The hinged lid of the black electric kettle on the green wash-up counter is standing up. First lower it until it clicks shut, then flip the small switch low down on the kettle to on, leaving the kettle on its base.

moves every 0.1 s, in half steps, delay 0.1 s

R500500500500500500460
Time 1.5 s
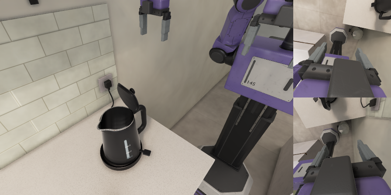C540 R508555409500600500426500568094e589521415 L577548345500600500426500568094e656522347

R498504496500500502460
R497510488498500502460
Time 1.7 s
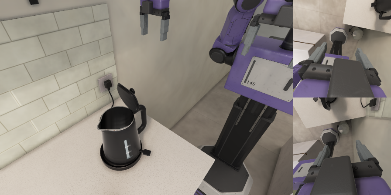C540 R508555409500600500426500568070e589521415 L577548345500600500426500568094e656522347

R493524471493502505483
R489540453491504509500e511504489
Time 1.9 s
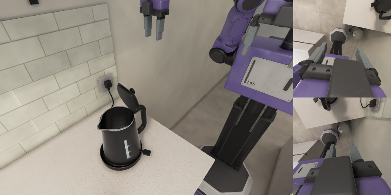C540 R507557407499600499427500568038e590521414 L577548345500600500426500568094e656522347

R483560432486506515500e519500494
R481574415482506518500e522496504
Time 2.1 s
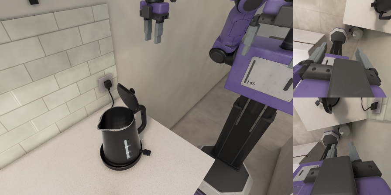C540 R506561403496600496428500569038e591521414 L577548345500600500426500568094e656522347

R480584405480506520500e522496502
R481588401480508522500e517496506
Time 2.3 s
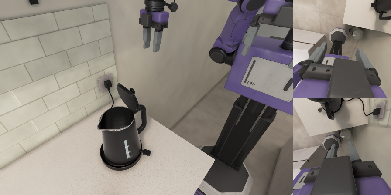C540 R505567395491599491429500570038e592521414 L577548345500600500426500568094e656522347

R477588399480508522500e510498505
R475588397480508522500e497498506
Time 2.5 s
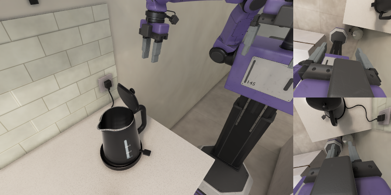C540 R503573390486598487430499571038e593521414 L577548345500600500426500568094e656522347

R468578402480506522500e488502499
R466566410480506520500e481506492
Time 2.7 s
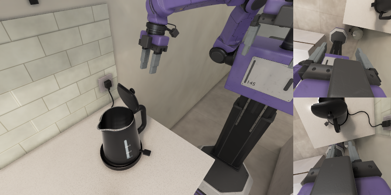C540 R501580381480596482432499573038e593521414 L577548345500600500426500568094e656522347

R465548430484504514500e473506491
R469532450e470506495
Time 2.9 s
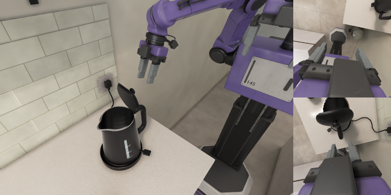C540 R499585374475594478433499574038e592521414 L577548345500600500426500568094e656522347

R477516469e474502501
hold
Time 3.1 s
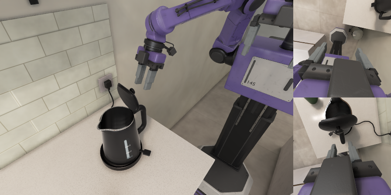C540 R496588370473593475433500574038e588522413 L577548345500600500426500568094e656522347

hold
hold
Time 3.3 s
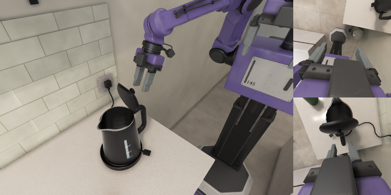C540 R495588369473593475433500575038e587522413 L577548345500600500426500568094e656522347

hold
hold
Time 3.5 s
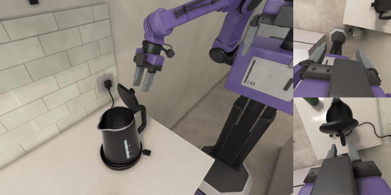C540 R495588369472593475433500575038e587522413 L577548345500600500426500568094e656522347

R494500495500500500497
R485502488500500500496
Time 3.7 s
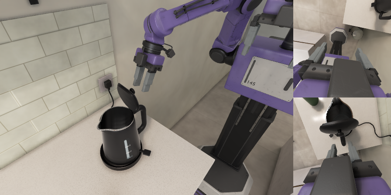C540 R495588369472593475433500574038e587522413 L577548345500600500426500568094e656522347

R474502477
R465504468500502502497
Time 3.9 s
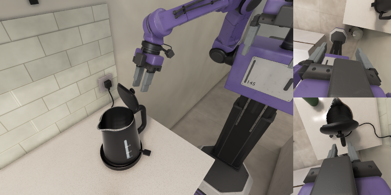C540 R494588368472593475433500574034e586522413 L577548345500600500426500568094e656522347

R465506468
R471506475500502502497
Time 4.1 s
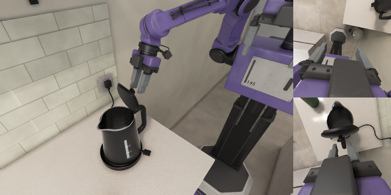C540 R491589365472593475434500575031e584523412 L577548345500600500426500568094e656522347

R482504484500500500500
R491500493500500500497
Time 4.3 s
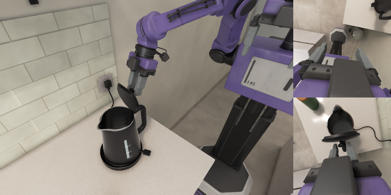C540 R489589363472593475434500575028e581525410 L577548345500600500426500568094e656522347

hold
R500498500500500500497
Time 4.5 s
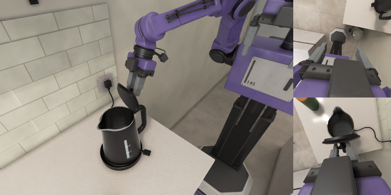C540 R488589363472593476434500575025e580525410 L577548345500600500426500568094e656522347

R496498496
R489498491
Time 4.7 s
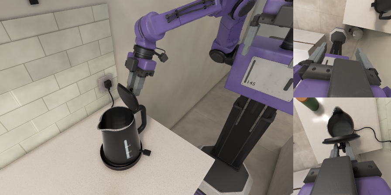C540 R488589363472593476434500575024e579525410 L577548345500600500426500568094e656522347

R476500479
R463502468
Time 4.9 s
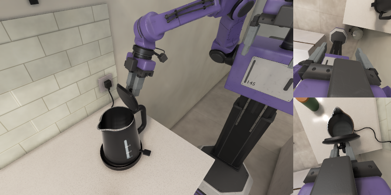C540 R487589362472593476434500575024e579526410 L577548345500600500426500568094e656522347

R454512459498500500496
R449522454498500500509
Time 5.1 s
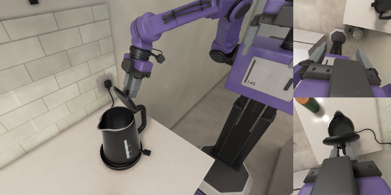C540 R485589360472593476434500575024e576527409 L577548345500600500426500568094e656522347

R449534454
R450544456500500502500
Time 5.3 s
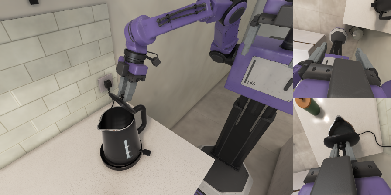C540 R480591356472593475434500575024e572530407 L577548345500600500426500568094e656522347

R459552465
R469552472
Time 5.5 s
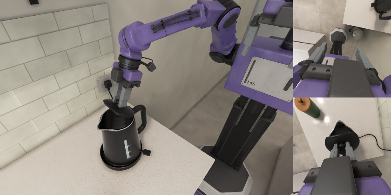C540 R476594352472593475434500575024e567534405 L577548345500600500426500568094e656522347

R478544482
R487534489
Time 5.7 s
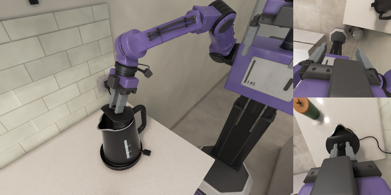C540 R474598350472593475434500575024e564537404 L577548344500600500426500568094e656522347

hold
hold
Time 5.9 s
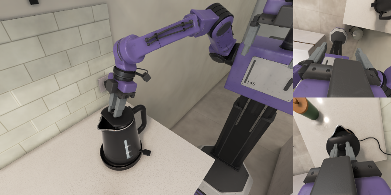C540 R473601349472593475434500575024e562540403 L577548345500600500426500568094e656522347

hold
hold
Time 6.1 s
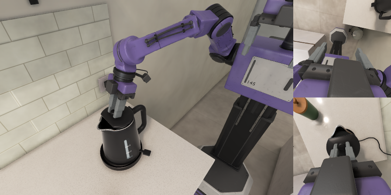C540 R473601349471593476434499575024e561540402 L577548345500600500426500568094e656522347

hold
hold
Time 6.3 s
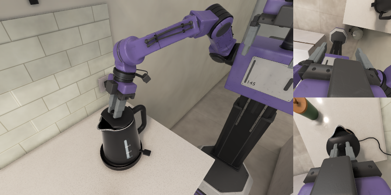C540 R473602349472593476434499575024e561540402 L577548345500600500426500568094e656522347

R494498495498500500532
R489496491
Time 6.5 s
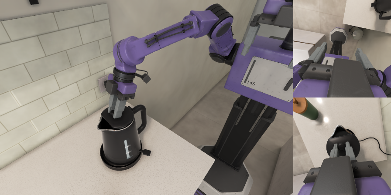C540 R473602349472593476434499575024e561540402 L577548345500600500426500568094e656522347

R476494479
R467496472
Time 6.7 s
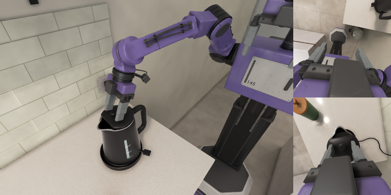C540 R472601348472593475434500575056e561541402 L577548345500600500426500568094e656522347

R467508472
R472520477
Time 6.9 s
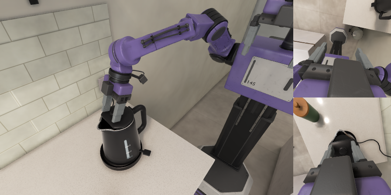C540 R469601346472593475434500575056e558543402 L577548345500600500426500568094e656522347

R481528486
R489532491
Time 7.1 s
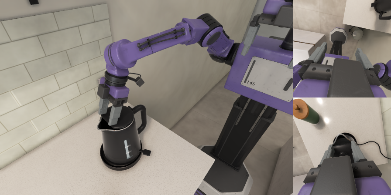C540 R467602344472593475434500575056e555547401 L577548345500600500426500568094e656522347

R489540493
R487550493
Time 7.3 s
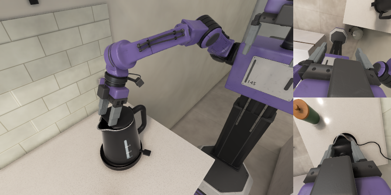C540 R467603344472592474434500575056e553549401 L578548345500600500426500568094e656522347

R485554492
R485556492 L489504493
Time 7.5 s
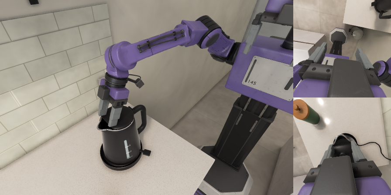C540 R467603344471592474434501575056e553550401 L579548346499600500426500568094e656522347

hold
R485554492504500498500
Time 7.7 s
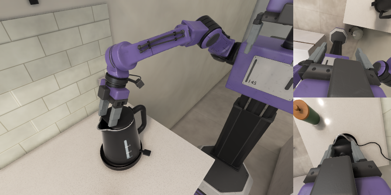C540 R467603344471592473434501575056e553550401 L579548346499600500426500568094e656522347

R487538493e503514488
R490522495
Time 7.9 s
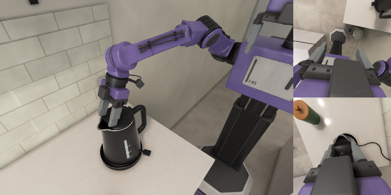C540 R467603344471592473434501575056e553550401 L579548346499600500426500568094e656522347

R492510495
R496498496
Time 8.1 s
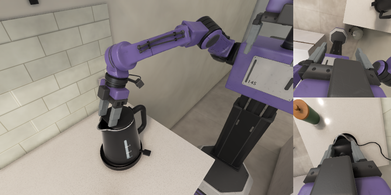C540 R467603344472592474434501575056e553550401 L578548345500600500426500568094e656522347

R496496496
hold
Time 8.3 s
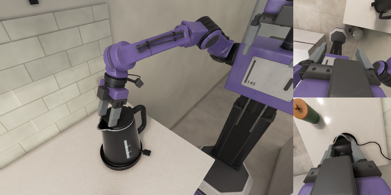C540 R467603344473593475434501575056e554550401 L577548345500600500426500568094e656523347

hold
hold
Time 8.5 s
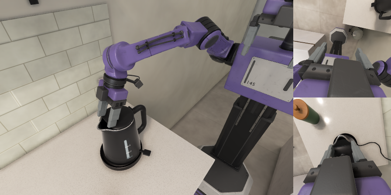C540 R466603343472593475434500575056e554550401 L577548345500600500426500568094e656523347

hold
hold
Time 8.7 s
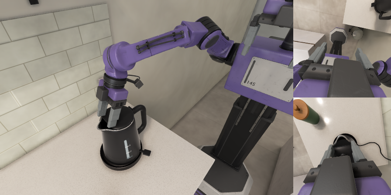C540 R467603343472593475434500575056e554549400 L577548345500600500426500568094e656522347

R500500500
R500498500500500500538
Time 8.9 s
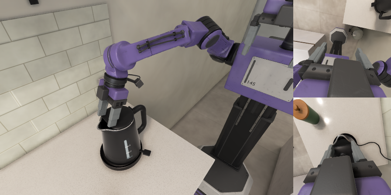C540 R467603344472593475434500575056e554549401 L577548345500600500426500568094e656522347

R502490500
R508478501
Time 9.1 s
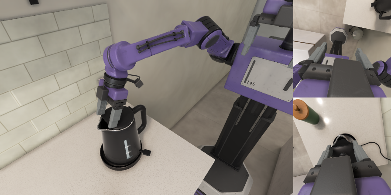C540 R466603343472593475434500575083e554549401 L577548345500600500426500568094e656522348

R526464499502496498500
R551454495507490495500
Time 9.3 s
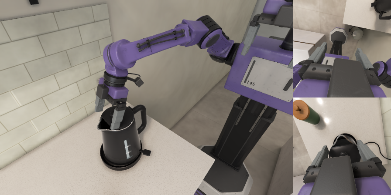C540 R467600344472593475434500575094e555548401 L577548345500600500426500568094e656522348

R586460489511482491500
R614472484515476490500
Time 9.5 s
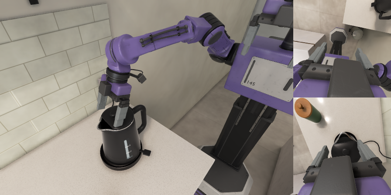C540 R473597343474594476431499572094e558545401 L577548345500600500426500568094e656522348

R635494478519470488500
R641512477522468486500
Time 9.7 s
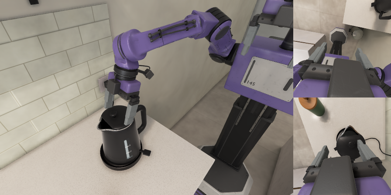C540 R480595342478595478427499568094e561542401 L577548345500600500426500568094e656522348

R639538477522468484500
R629558480522468484500e549478493
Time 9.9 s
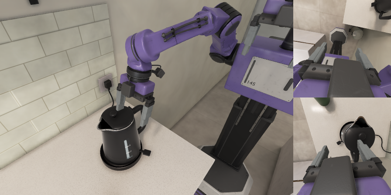C540 R491596340482597482421497561094e567539400 L577548345500600500426500568094e656522348

R612584484522468484500e525490497
R596602486522468486500e500502500
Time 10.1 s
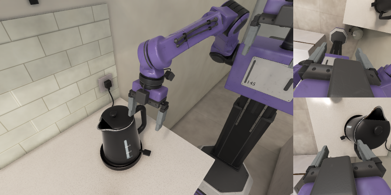C540 R504602338489599487415497552094e573536399 L577548345500600500426500568094e656522347

R572620490520468486500e481522490
R551630493520468486500e472540477
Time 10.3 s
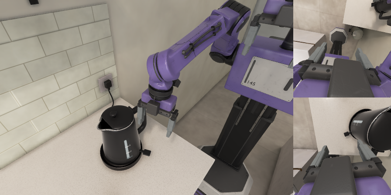C540 R509609338492599491412497547094e573536399 L577548345500600500426500568094e656522347

R530638499515474488500e471550469
R518638500511480491500
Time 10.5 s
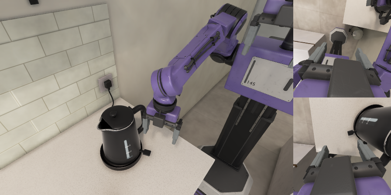C540 R513622337497600497407499537094e570541396 L577548345500600500426500568094e656522348

R510628501
R504610502
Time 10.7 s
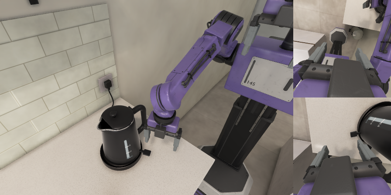C540 R514633337499600500406500533094e568545394 L577548345500600500426500568094e656522348

R502582502
R500556502500500500500
